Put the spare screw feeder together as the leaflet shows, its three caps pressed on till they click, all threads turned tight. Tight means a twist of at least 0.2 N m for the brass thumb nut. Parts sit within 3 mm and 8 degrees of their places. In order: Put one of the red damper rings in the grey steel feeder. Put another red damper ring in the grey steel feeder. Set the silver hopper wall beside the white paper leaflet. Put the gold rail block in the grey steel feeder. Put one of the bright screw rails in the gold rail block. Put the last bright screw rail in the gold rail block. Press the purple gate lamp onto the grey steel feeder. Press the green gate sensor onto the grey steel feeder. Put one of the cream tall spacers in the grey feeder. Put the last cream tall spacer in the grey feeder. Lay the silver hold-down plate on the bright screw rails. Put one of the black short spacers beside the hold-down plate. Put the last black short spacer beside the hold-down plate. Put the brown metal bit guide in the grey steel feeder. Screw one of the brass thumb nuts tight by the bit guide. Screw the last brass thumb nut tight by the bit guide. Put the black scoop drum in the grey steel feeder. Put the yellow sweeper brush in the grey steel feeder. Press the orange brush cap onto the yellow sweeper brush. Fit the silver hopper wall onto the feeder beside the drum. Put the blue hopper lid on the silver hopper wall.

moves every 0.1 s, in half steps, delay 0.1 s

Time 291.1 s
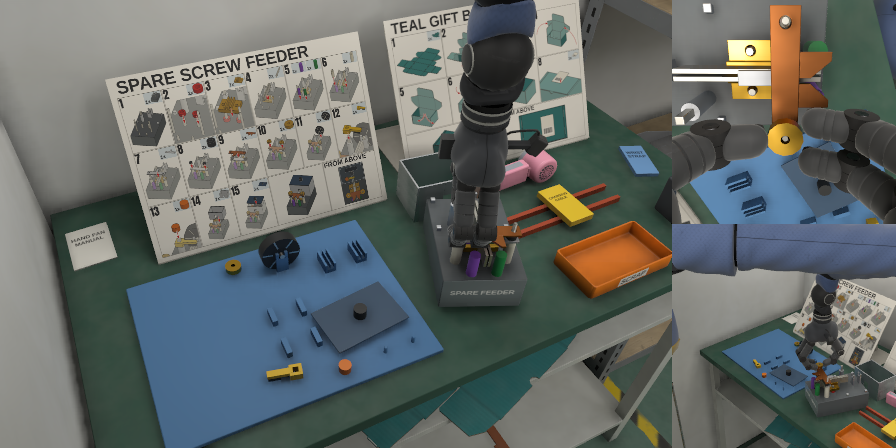C543 R546648407500600500514500401022t500477659i515521660m485521660e641516426

R499496496502408500500
R499496496500408500500
R500496498500408500500e498492500
R502498498500408500500
R499498496500408502500e500490500
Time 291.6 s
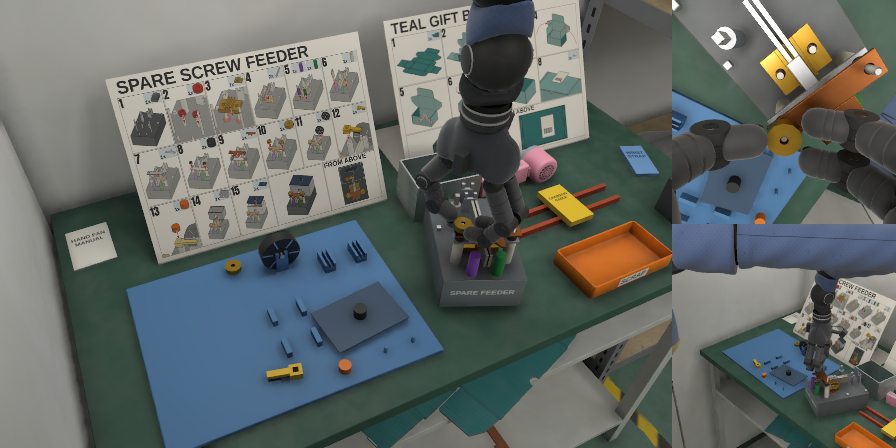C543 R546647407500600500586500449022t500477659i515521660m485521660e639513427

R501498496500408502500
R501496496500408500500
R500496498500408500500e492486501
R500498498500406500500
R501498496500408500500
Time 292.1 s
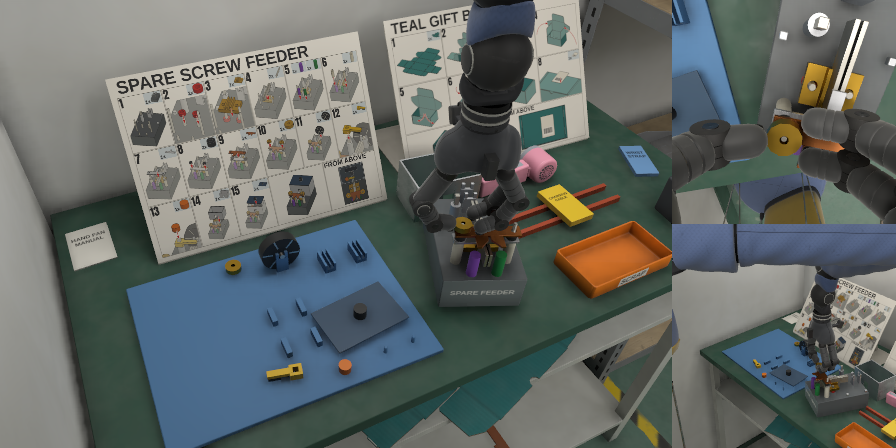C543 R545647407500600500593500536022t500477659i515521660m485521660e638510427

R501496496500408500500
R502496498500408500500e498488502
R500498498500408502500t500501500
R500498498500408502500
R502498498500412500500e494486501
